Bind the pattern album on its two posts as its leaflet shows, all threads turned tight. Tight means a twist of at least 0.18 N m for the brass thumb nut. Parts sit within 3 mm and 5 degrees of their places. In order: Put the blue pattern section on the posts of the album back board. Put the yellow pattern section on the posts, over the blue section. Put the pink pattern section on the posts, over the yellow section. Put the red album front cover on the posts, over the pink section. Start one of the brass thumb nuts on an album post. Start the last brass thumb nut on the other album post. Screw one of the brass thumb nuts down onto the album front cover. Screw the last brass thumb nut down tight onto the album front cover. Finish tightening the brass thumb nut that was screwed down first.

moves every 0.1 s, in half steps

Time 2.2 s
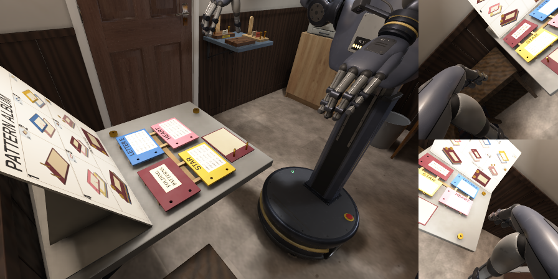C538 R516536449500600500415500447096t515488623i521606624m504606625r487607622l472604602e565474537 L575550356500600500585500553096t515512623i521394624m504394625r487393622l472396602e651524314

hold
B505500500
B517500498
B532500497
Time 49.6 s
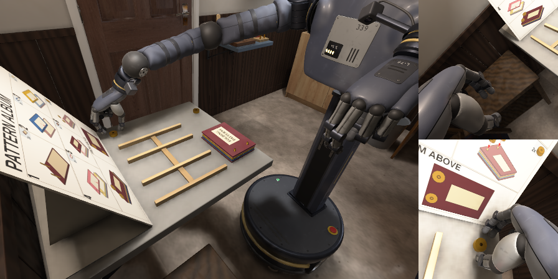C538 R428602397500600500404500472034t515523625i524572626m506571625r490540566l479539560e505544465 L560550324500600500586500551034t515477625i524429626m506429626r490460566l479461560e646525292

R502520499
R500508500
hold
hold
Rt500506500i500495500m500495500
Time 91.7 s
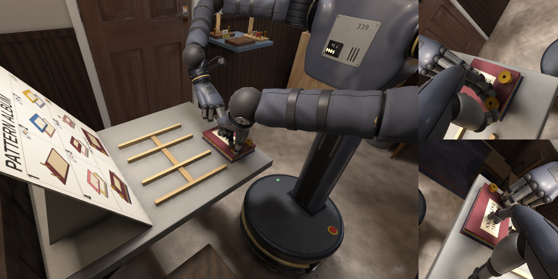C538 R510599408501600495554495416096t515488623i524606624m506606625r490541566l479539560e506520499 L525597374500600500496500400018t515470624i524437625m505438625r490458556l478459551e587530313

L499502498500608500500e430510572
L499502498500610500500
L499502498497612499500e436494587
L499502498497610499500
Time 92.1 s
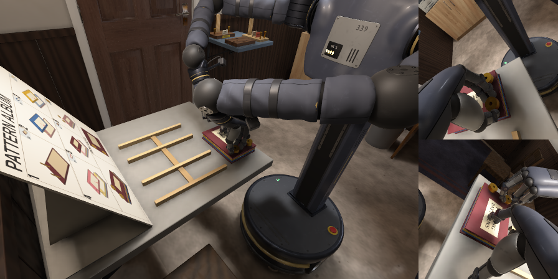C538 R510599408501600495554495416096t515488623i524606624m506607625r490541566l479539560e506520499 L525597374500600501425500434018t515471624i524437625m505438625r490458556l478459551e572532329

L498502496497596499500
L498502496497556499500e480490538
Lt499486496m501504498r500499499
hold
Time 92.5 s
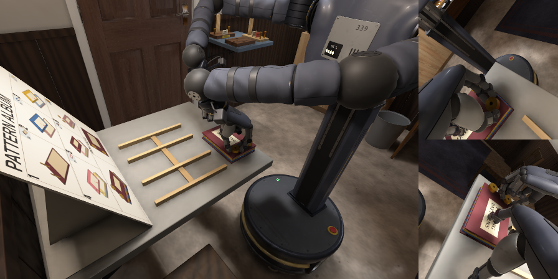C538 R510599408501600495554495416096t515488623i524606624m506607625r490541566l479539560e506520499 L525597374500600501404501474018t516471624i524437625m506439625r490458556l478459551e567531339

hold
L498502496498500501500t500491498i499504499m500503499
L498502496498492501500t501498500i500501500m499501500
L500502496498454501500t501501500i500499500m499499500
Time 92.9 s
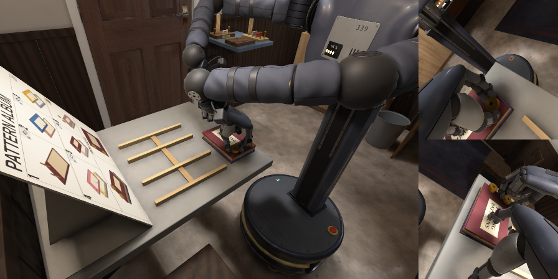C538 R510599408501600495554495416096t515488623i524606624m506607625r490541566l479539560e506520499 L525597374500600501404500473019t515472624i524437625m506438625r490457556l478459551e567531338

L500504496498414501500t501502500i500497500m500498500e538506436
Rm499496502 L497504495500394500500t501503500i500496500m500496500
L497502495500390500500t501504500i500494500m500493500r500501501l500500501e563498414
L497502495500388500500m500494500r500501504l500500503
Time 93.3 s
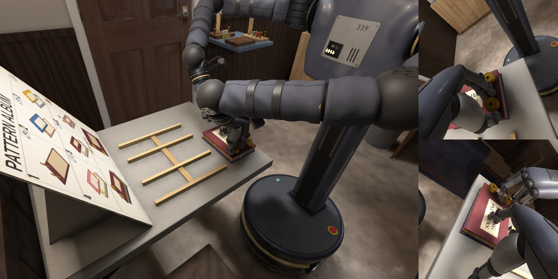C538 R510599408501600495554495416096t515488623i524606624m506606625r490541566l479539560e506520499 L525598374500600500446500416027t516476625i524433625m506434625r490458556l478459551e577532323

L497500495500388500500t500501500l500501503
L498502496501392502500t499500500r500501506l501502505e571478430
L498502496501396502500l500501503
L496500497501414502500r500500504l500500503e538440466
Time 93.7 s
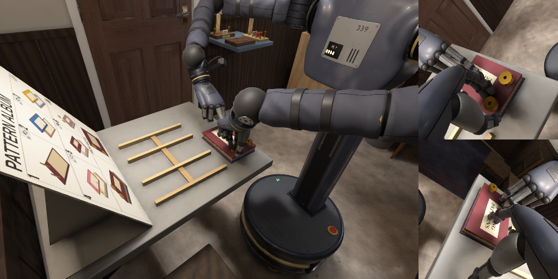C538 R510599408501600495554495416096t515488623i524606624m506606625r490541566l479539560e506520499 L525598374501600499524499403032t515477625i524430625m506430625r490459562l478460556e591528309

L497500499501434502500r500500502l500500502
L496502497501444502500r500500502
Rm499497502 L496502497500446500500r500500502
L499500498500450500500r500500502l501500501
